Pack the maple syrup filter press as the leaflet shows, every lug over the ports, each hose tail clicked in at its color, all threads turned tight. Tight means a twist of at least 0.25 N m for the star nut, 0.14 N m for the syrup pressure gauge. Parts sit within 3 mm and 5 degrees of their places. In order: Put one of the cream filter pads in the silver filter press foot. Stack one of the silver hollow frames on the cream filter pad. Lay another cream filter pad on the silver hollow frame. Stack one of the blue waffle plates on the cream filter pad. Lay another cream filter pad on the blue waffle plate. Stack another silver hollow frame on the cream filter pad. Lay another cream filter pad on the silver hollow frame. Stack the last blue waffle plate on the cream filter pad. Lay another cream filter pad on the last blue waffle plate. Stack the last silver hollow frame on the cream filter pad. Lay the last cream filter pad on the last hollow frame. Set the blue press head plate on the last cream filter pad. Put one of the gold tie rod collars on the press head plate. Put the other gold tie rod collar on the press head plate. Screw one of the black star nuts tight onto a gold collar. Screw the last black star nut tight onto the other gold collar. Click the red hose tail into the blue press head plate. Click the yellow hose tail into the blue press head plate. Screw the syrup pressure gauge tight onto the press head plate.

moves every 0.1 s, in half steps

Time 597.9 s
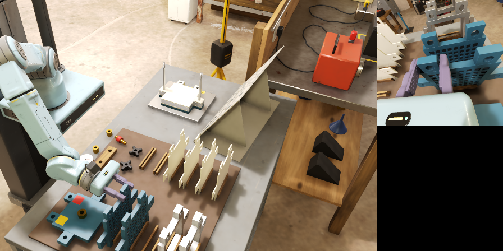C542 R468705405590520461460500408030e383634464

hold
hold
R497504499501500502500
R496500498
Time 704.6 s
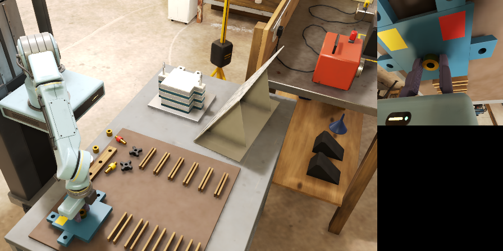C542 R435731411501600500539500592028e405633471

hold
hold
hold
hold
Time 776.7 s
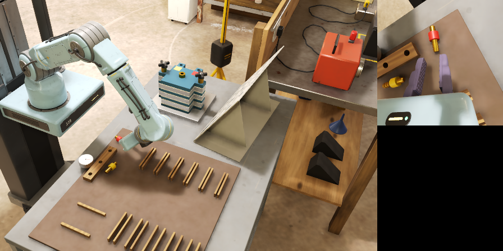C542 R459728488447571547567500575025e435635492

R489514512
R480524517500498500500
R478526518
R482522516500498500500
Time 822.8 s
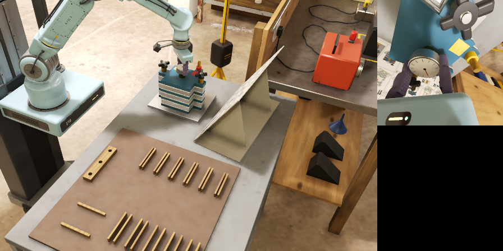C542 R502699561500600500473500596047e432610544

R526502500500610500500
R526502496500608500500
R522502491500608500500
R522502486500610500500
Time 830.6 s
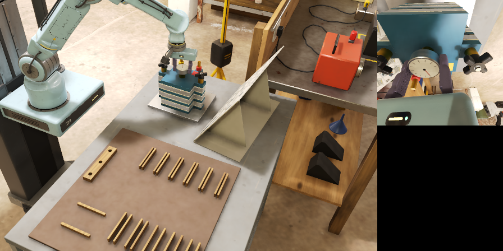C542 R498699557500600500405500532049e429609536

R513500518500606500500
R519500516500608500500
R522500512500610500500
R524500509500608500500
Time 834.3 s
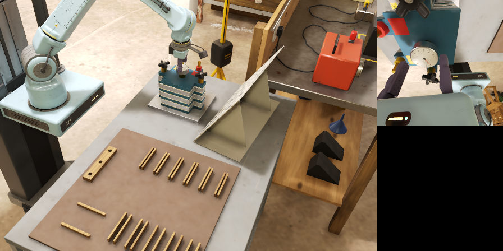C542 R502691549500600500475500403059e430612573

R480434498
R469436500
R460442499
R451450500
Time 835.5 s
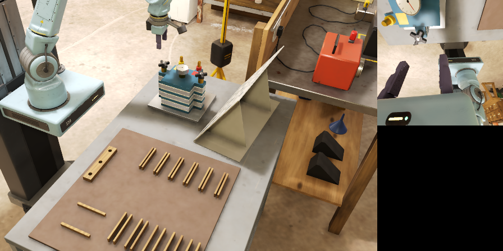C542 R482669548500600500475500403059e406597567

hold
hold
hold
hold
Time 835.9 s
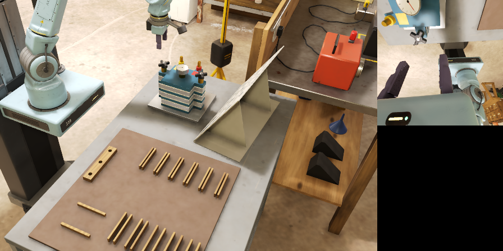C542 R483670548500600500475500403059e406597567

hold
hold
hold
hold
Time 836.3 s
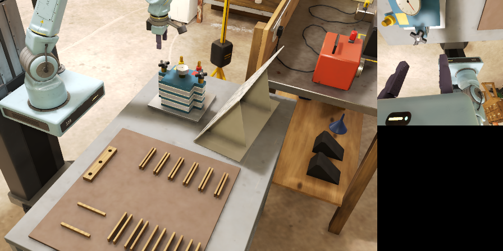C542 R483670548500600500475500403059e406597567

done
